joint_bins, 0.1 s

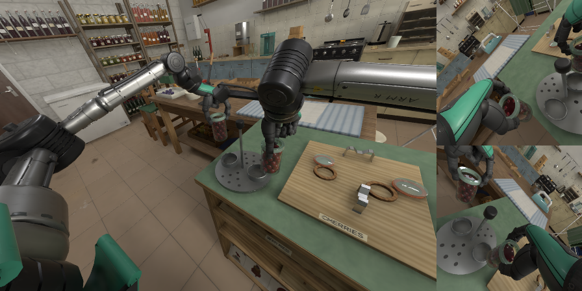R joints 116 7 -85 94 -114 88 -104, 510 128 136, -1 -1 -100, 98 18 -1, 46, tips 15 16 124, 24 76 125, 6 78 125, -9 40 59, -21 40 54. L joints 117 73 -86 95 97 -69 -3, 580 339 154, -1 0 -100, -90 43 1, 46, tips 15 -17 124, 24 -78 125, 6 -78 126, -10 -43 55, -22 -42 51. Torso joints 148. Base. Camera 191 52 381, 64 50 -58, 53 -84 -14

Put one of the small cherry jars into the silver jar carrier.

129 123 128 122 128 128 128 82 128 128 128 128 128 128 128 128 128 128 128 128 128 128 128 128 128 128 128 128 128 128 84 128 128 128 128 128 128 128 128 128 128 128 128 128 128 128 128 128 128 128
